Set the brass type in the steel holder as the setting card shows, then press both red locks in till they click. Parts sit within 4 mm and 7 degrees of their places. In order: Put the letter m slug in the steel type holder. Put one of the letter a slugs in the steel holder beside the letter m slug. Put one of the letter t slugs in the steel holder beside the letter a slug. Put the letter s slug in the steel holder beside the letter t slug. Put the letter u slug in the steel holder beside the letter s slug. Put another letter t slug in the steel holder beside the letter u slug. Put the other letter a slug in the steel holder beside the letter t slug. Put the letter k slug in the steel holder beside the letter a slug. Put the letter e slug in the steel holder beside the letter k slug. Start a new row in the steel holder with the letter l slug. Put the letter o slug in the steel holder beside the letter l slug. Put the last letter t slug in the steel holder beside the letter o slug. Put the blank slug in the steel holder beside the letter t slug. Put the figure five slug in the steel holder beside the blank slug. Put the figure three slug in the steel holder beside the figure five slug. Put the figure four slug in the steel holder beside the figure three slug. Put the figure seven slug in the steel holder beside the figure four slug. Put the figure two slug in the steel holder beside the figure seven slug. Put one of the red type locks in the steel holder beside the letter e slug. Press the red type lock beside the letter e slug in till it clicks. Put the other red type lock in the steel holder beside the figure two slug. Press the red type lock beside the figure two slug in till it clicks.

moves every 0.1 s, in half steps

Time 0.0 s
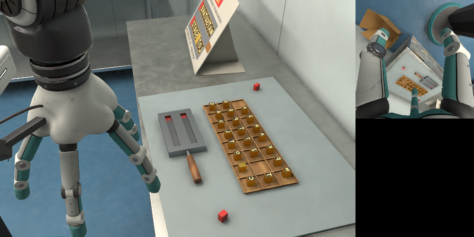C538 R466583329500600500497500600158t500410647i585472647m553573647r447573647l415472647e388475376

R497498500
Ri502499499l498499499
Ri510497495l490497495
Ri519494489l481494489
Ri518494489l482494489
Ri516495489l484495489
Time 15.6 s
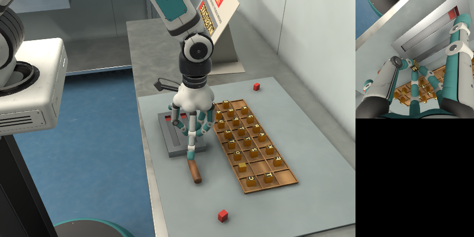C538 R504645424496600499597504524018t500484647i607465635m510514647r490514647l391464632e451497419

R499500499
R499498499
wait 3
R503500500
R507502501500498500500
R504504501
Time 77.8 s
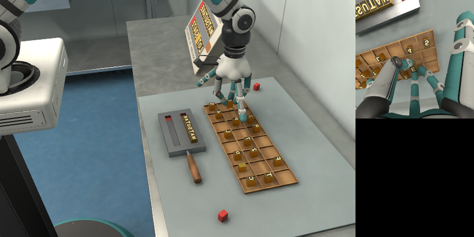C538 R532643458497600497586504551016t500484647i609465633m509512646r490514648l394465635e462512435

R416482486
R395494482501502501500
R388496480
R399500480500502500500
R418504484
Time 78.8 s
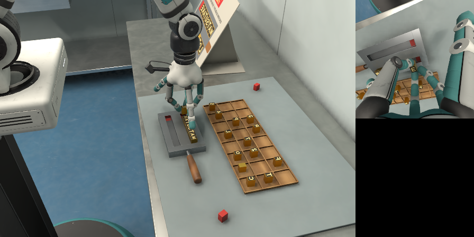C538 R498646453496600498587505549016t500484647i609465633m509512646r490514648l394465635e448498433

hold
hold
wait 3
R500498497
R503500497501502499500
R503506497
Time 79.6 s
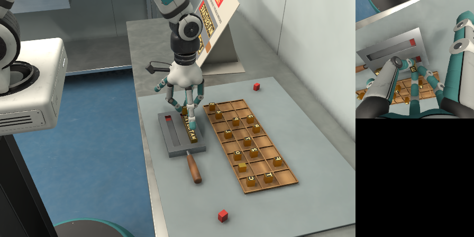C538 R499646453496600498587504548016t500484647i609465633m509512646r490514648l394465635e448498433

R500510497
R499510496
R498510493
R500512494
R499514496
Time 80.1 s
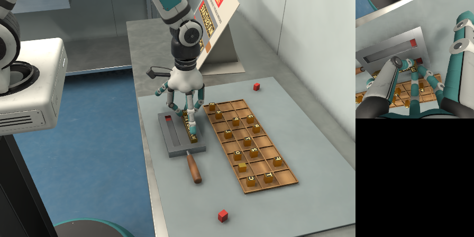C538 R499650452496600498587504548016t500484647i609465633m509512646r491514648l394465635e451500433

R500512497
R500510497
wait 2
Rt500502499r500498499l496499497
R500498497t500501500r500499500l499500499
Rt500499500r500501500l500500501
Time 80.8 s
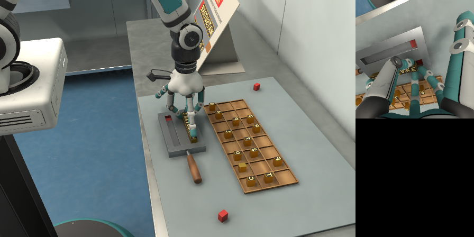C538 R499651452496600498587504548016t500483647i609465633m509512646r491513647l394465635e452502434

Rm501501500r499501500
Rt500499500l499500499
Rt500499500m501502500r499501500l500500501
Rt500497500m502503500r498503500l502500502
Rt500496499r498503500l502500501
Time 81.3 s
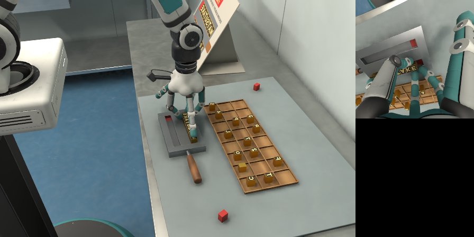C538 R499651452496600498587504548021t500480648i609465633m511514646r490515647l395466636e452502434

Rl499500499
Rt500499500i501500499r499502500l496499496
Rt500501500i502499498r499501500l494499496
Ri503499498r499500500l495498496
Ri503499498l495499496
Rt500501500l497499497
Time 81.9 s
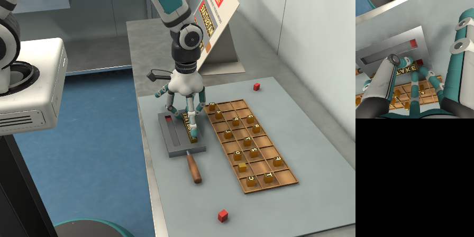C538 R499651452496600498587504548025t500479647i612464630m511516646r488517647l389464631e452502434

Ri501500499
R497488497l498499498
R497470497l496499497
R501464496
R510470490500502500500l498499498
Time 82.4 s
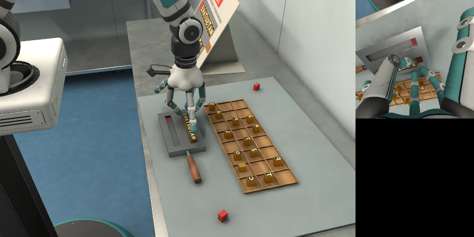C538 R499647451496600498587504548024t500480647i612464630m511516646r488517647l388464630e449499433

R531482477500506500500
R557492461500510500500
R578498445499512501500
R591498435500514500500
R590502437499516499500
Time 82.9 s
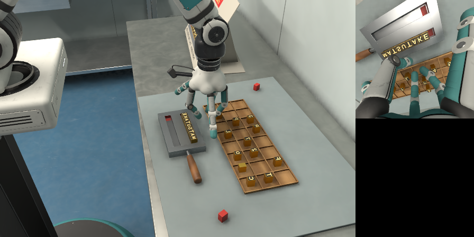C538 R517644440496600499592505540024t500480647i612464629m512516646r488517647l387463629e456503426

R577506447499514499500
R553512463500508500500
R527518478500504500500
R510516490
R503508497
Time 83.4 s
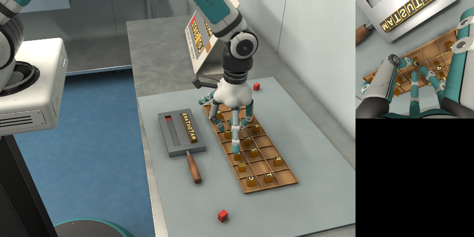C538 R529648431495600499594505533024t500480647i612464629m512516646r488517647l387463629e464510422

R499502499500500497500
hold
hold
hold
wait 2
R500506503500502500500
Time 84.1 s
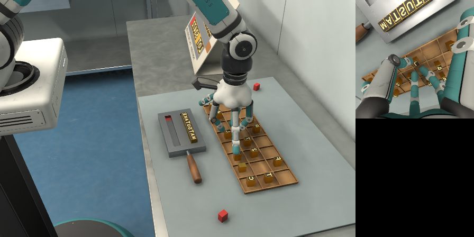C538 R530649431496600499594504533024t500480647i612464629m512516646r488517647l387463629e464510422

R500514506500504500500
R499518504
R500518500t500502500m499499500r502498500
R499514499t500506500m497496500r504495500
R497506497
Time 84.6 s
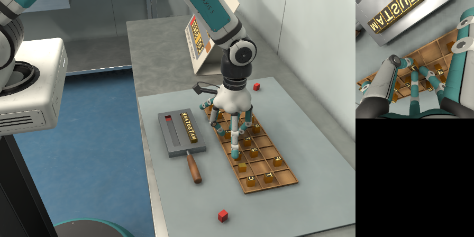C538 R530654432496600499595504531021t500482647i612464629m511515647r489515647l387463629e467513423

Rt500506500m497496500r504495499
R499500499t500502498m499499499r502497498
Rt500502498i498500502l502501502
Ri497501503
Rr501498499l502501502
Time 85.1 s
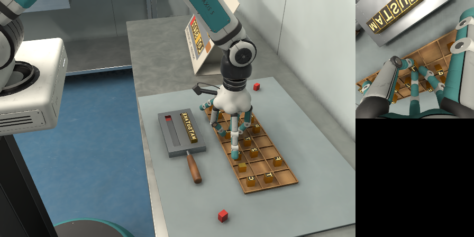C538 R530654432496600499595504531017t500483647i611464630m510514647r490514647l388464630e467514423

Ri499500501
R497488497
R499470499
R494450497
R484436493
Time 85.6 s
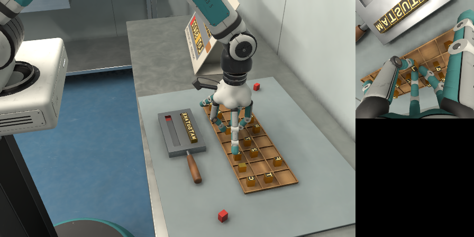C538 R529648432496600499595504531018t500483647i610464632m510514647r490514647l389464631e464510423

R463446486500502500500
R433472480500504500500
R408492472500504500500
R393496466500504500500
R393498466501506501500
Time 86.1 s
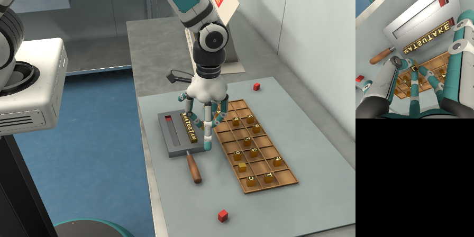C538 R510641426497600499596504528018t500483647i610464632m510514647r490514647l389464631e450497420

R403500470500506503500
R428508477
R457520486
R482522493500502500500
R494514497
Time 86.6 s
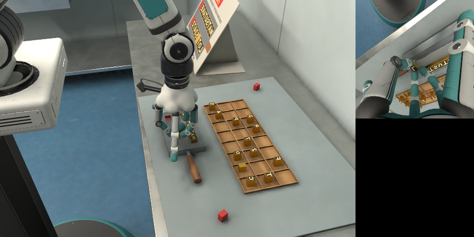C538 R493644422496600499597504525018t500483647i610464632m510514647r490514647l389464631e445494418

hold
R499500499
hold
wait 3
R499500499500498500500
R500502497500496500500
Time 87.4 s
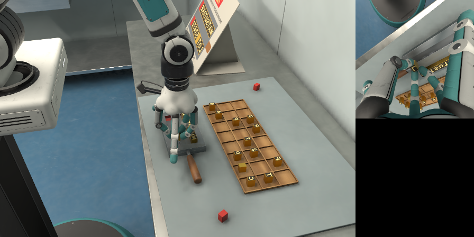C538 R493645422496600499597504525018t500483647i610464632m510514647r490514647l389464631e446494418

R501506499
R499510499
R499512499
R499512499
R500512497
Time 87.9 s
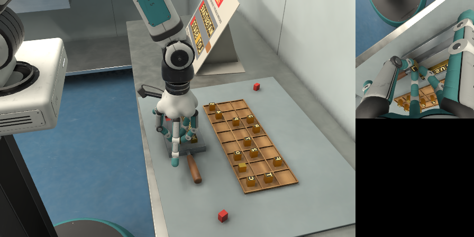C538 R493649422496600499596505526018t500483647i610464632m510514647r490514647l389464631e449496418

R499514496
R500512494
R500508494
R499504496
hold
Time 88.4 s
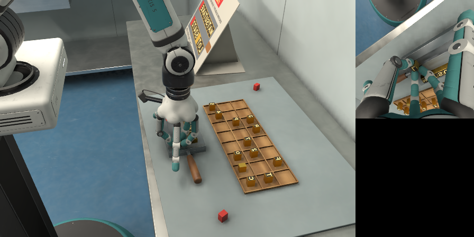C538 R494651421496600499596504526018t500483647i610464632m510514647r490514647l389464631e451498418

R499500499m500498499l501500501
hold
Rt500502499r501499499
Rt500501500m499500500r501500500l499500500
R499498499t500500499m500501500r500501500
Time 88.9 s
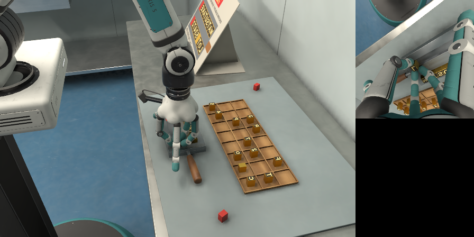C538 R494652421496600499596504526018t500483647i610464632m510513646r491513647l390464632e451498418

Rt500499500r499501500
Rm501501500r499501500
Rt500499500m501502500r499502500
Rt500497500m502503500r498503500
R497494497m501502500
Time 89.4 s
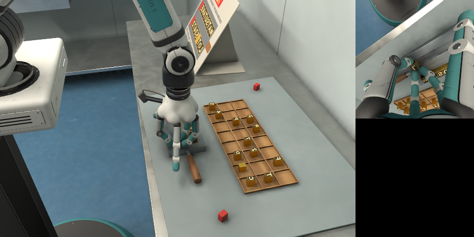C538 R494651421496600499596504526022t500480647i610464632m511516646r489516647l390464632e451498418

R497480497
R500466497t500500499i501500499l498499498
R508466497i502500498
R521474493500498500500r500499500
R549486484500494500500i503499497
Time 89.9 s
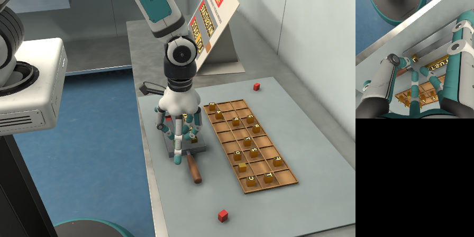C538 R496645420496600499596504527025t500479646i609465632m512516646r488517647l389464631e447495417

R577496475500492500500
R599500468500490500500
R608500466500488500500i504499496l499500499
R606500466500488500500
R593504470499490499500l498500498
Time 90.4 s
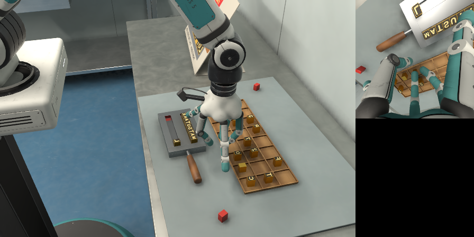C538 R523644412495600499593505536025t500479646i610464632m512516646r488516647l389464631e459504413

R566512478500494497500
R539520488501496499500l497499497
R517516494
R503508497
R499502499
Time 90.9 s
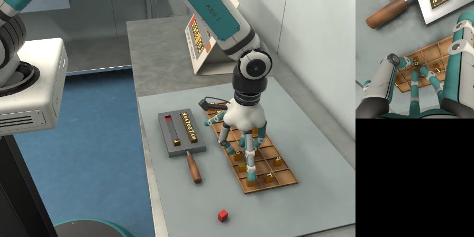C538 R533648409495600499592505540025t500479646i610464632m512517646r488516647l388464631e466512411

R497500500499500499500
hold
hold
hold
R497506506
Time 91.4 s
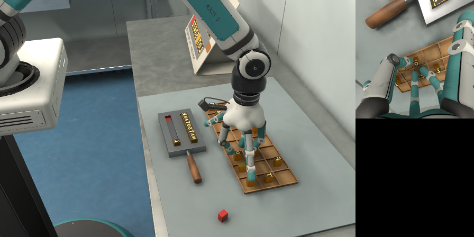C538 R533649409496600498592504540025t500479646i610464632m512517646r488516647l388464630e466512412

R496514513
R497520511
R499520504t500501500i502499498m499499500r501498499l499499499
R499514499t500505500m497496500r503495499
R500506497t500508500r503496500
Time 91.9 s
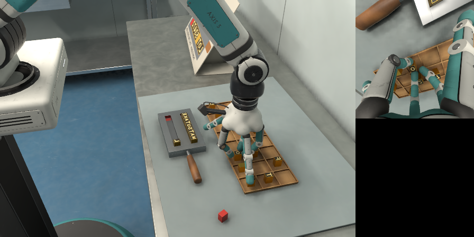C538 R533654411496600498592505540019t500482646i610464631m511515647r490514646l388463630e468514413

Rt500504500m497496500r503496500l499500499
Rt500499500m497496500r500501500
Rt500502499m500499500r501498499
Rt500503499i501500499m500500499l500501500
R497496497
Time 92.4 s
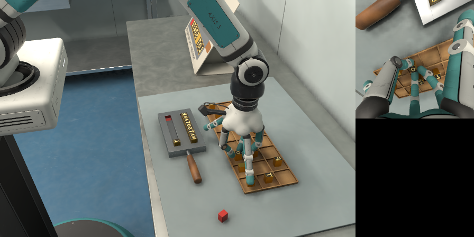C538 R533654411496600498592504540015t500484647i610464632m508512646r490514647l390465632e468515413

R496480499i500500499l501500500
R497460500i501500499r501497499
R489442503
R476436507i502499498
R449456518500496500500
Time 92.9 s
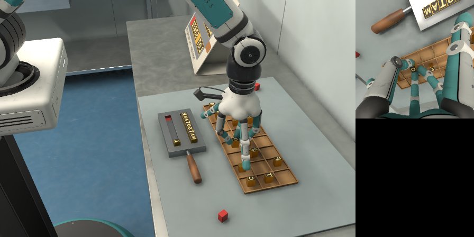C538 R529641412497600498592504540016t500484647i608465634m509512646r490514648l394466635e462507413

R421484527500494500500
R400496534500492500500
R390498538501492501500
R389498537501492501500
R397500534500492500500
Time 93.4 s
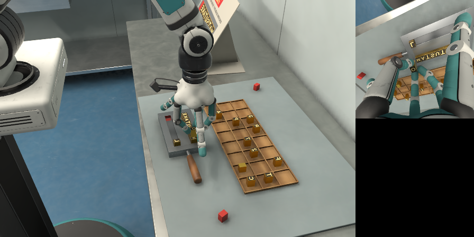C538 R501641422497600498588504547016t500484647i607465634m509512646r490514648l394466635e447495417

R418506527500494500500
R445514516500496503500
R473518507
R490520502
R499512499
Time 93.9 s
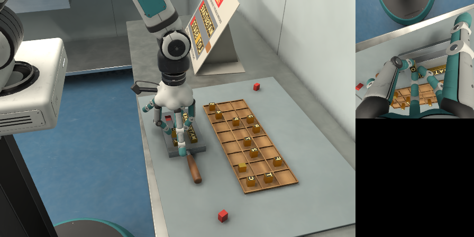C538 R491645426496600497587505549016t500484647i607465634m509512646r490514648l394466635e445493420

hold
hold
hold
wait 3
R500500497
R501502499
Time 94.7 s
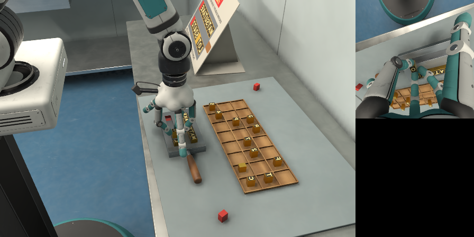C538 R492646426496600497587505549016t500484647i607465634m509512646r490514648l394466635e445494420

R501506499
R500508497
R500510494
R498512493
R499514496
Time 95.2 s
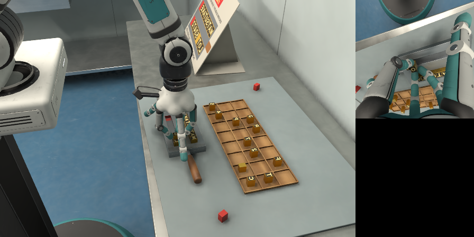C538 R492649425496600498587505549016t500484647i607465634m509512646r490514648l394466635e448496420

R500514497
R500512497
R497508497
R499504499
hold
hold
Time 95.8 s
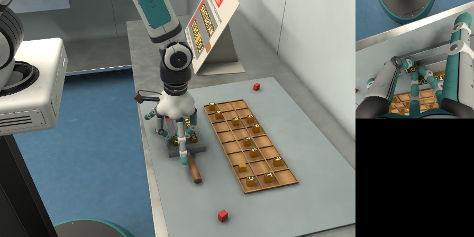C538 R492651425496600497587505549015t500484647i607465634m509512646r491513647l394465635e450497421

Rt500501499i502499498r501498499l496499497
R500498497t500501500i501500499r500499500l499500499
Rt500499500i501500500r500501500l500500501
Rm501501500r499501500l501500500
R497498497
Rt500499500i500499500m501502500r499501500
Rt500497500i501500500m502503500r497503500l498500499
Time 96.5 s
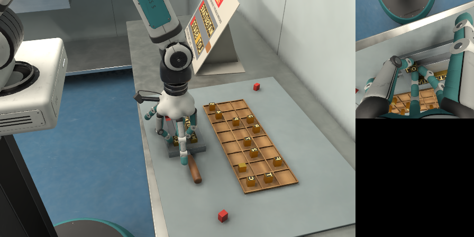C538 R492651425496600497587505549018t500482647i608465634m509513646r490515647l395466635e450497420

Rl498499499
Ri501500499r498502500l498499499
Ri503499497l497499497
Rm501501501l496499497
Rr500499500l496499496
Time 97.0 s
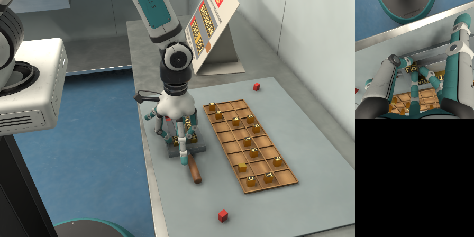C538 R492651425496600497587505549024t500480647i607465635m511516646r488517647l391464633e450497420

hold
R499496499t500500499l497499497
R499482499i503499498
R499466499
R506466494i504499497
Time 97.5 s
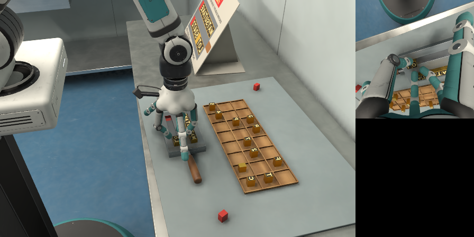C538 R493647425496600497587505549024t500480646i609465633m512516647r488516647l387463629e447495420

R517474486i504498496
R542486471500502500500
R567494457i503499497
R587498445500502500500
R597500438
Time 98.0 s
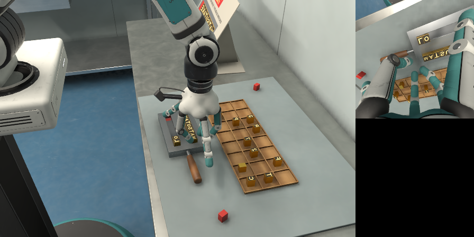C538 R510644415496600498588505548024t500480646i611464631m512516647r488516647l387463629e451498415

R600500435501502499500
R601498434501504499500
R602498435499504499500
R600498438
R594500441499502499500
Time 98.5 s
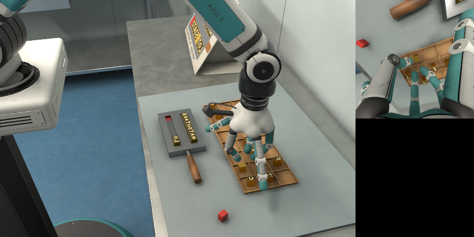C538 R538644397495600498589505546024t500480646i612464630m512516647r488516647l387463629e465511407

R583504447
R559512462
R534520477
R513518490
R503510497
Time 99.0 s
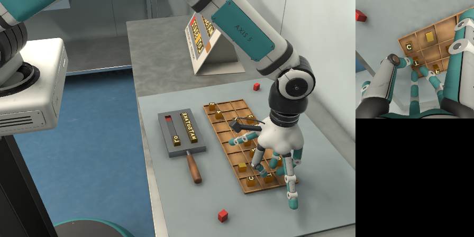C538 R550649389495600498589505545024t500480646i612464630m512516647r488516647l387463629e473522402

hold
hold
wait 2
R497498500500502500500
hold
hold
